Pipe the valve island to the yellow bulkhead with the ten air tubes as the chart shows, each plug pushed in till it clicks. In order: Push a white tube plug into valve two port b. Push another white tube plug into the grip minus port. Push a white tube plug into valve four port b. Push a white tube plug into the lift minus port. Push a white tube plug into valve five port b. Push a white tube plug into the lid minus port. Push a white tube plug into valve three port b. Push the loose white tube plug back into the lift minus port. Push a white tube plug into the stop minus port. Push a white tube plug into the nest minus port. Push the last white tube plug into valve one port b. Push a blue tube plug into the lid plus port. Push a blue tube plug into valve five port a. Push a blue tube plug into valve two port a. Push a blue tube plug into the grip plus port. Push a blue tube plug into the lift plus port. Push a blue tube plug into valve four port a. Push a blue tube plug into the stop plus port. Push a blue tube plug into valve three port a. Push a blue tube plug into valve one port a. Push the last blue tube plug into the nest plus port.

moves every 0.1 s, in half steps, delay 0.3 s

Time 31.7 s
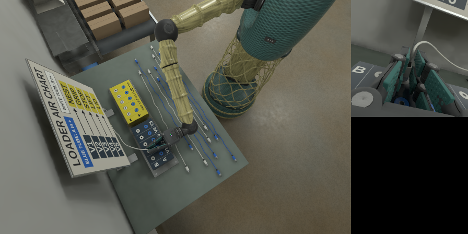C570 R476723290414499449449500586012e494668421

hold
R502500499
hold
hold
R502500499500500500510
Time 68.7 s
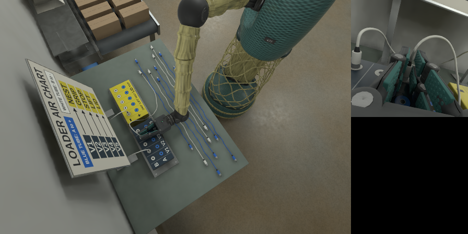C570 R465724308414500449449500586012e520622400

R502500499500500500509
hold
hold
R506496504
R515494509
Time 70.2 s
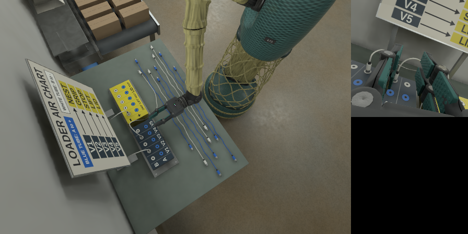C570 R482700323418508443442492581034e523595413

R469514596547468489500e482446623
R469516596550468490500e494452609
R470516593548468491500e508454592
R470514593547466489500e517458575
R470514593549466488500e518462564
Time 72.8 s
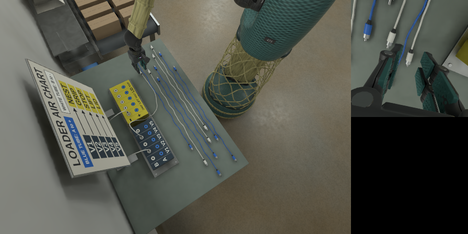C570 R454729414500600500421500438034e510576463

R502540495500496500500
R500544496500496500500
R500536496
R503526497
R504516500
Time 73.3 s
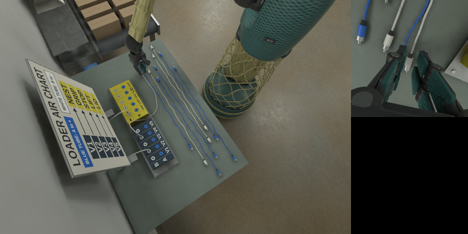C570 R454736413500600501423501437020e507580461

R503510501e492508506
Re494504507
hold
R500500500498500501480
hold
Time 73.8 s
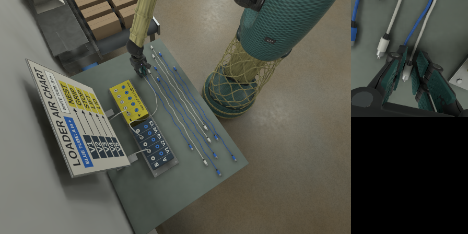C570 R454741412500600500423501436020e504584459

hold
hold
hold
hold
R502488499
R502472499
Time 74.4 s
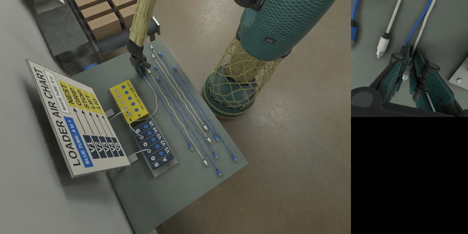C570 R454741413500600500423500436012e504584460

R502448499501502502500
R501428497500504504500
R502404488499508507500e550440516
R503388481498514510500e565432514
R504382472495518513500
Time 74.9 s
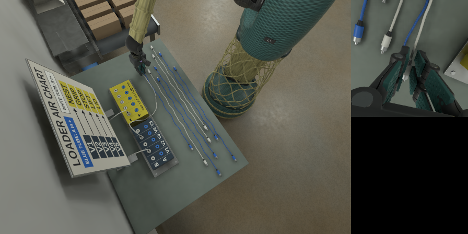C570 R454733412499600499422499437012e507580461

R505382461493520514500
R506384452494522516500
R504386448492522516500e589444475
R505386444490522517500e588450476
R506386441490524517500e590458471
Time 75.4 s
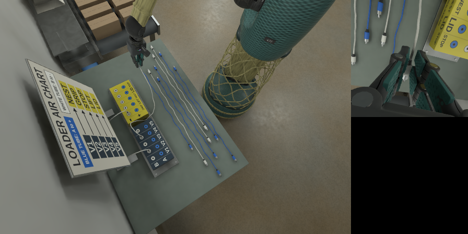C570 R455702405487599495414487450012e526562462

R506386441489524520500e593464469
R506388441487524521500
R506388441486524519500
R506386441484522518500
R506388441481520517500e576482479
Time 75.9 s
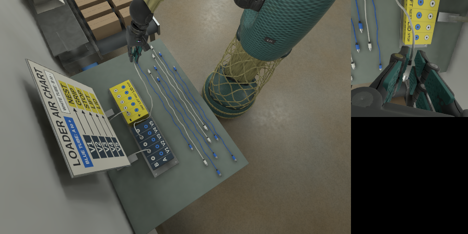C570 R456671390469595491410468472012e551549455

R501390441481518517500e566488481
R491394437477516516500e548494484
R475400430472514516500e526498489
R452414427467510514500
R430432426464506513500
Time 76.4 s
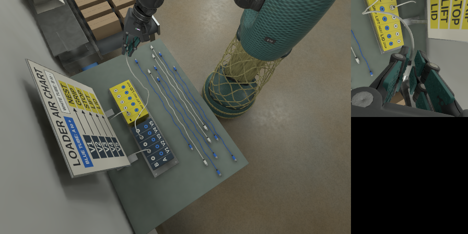C570 R457640373452586484413451498012e574544447

R412452424462506514500
R401468425462506514500
R399474425462504512500
R398476428460504513500
R397478431459504511500
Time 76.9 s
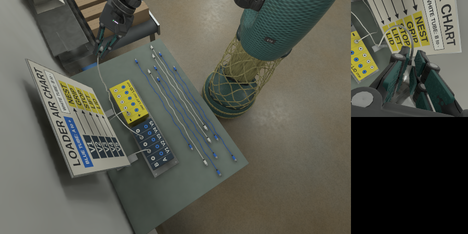C570 R439621353440571464420444523012e569547443

R401490431459504511500
R422530444460506508500
R450574463462506507500
R488600492464506507500
R521614515465508504500e449516534
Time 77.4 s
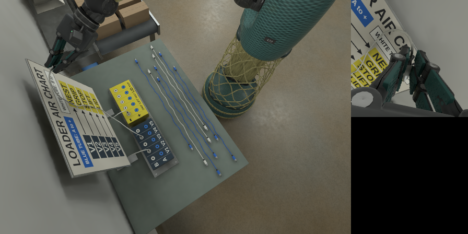C570 R412616333432549445426450546012e546559437

R540616527467508503500e455516532
R543618525468508502500e450526525
R542620521470508500500e446536516
R538620523470510500500e443546504
R540620527472512501500e445554493
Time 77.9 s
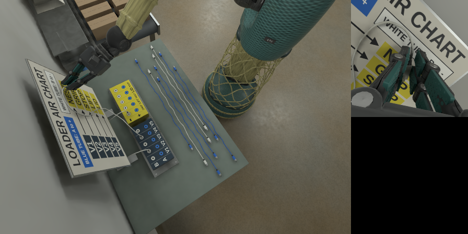C570 R413644334426527438433466566012e531567441

R544616527475512502500e450558484
R552610530475512502500e457558479
R560602535477512501500e457558486
R573582545480510500500e447552518
R583564554483510501500e454540526
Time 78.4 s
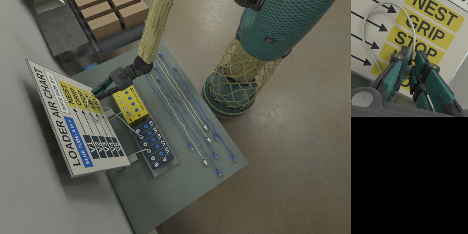C570 R425676340420510441441486579012e517579441

R575570549487508501500e469544498
R557592532492506501500
R526602511e446590490
R498598496500500500500e427608522
R477574492e445586519
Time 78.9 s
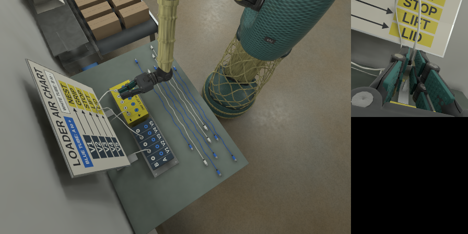C570 R445698353414501448448499586012e506592442

R473544488
R480520483
R487506486
R493500494
hold
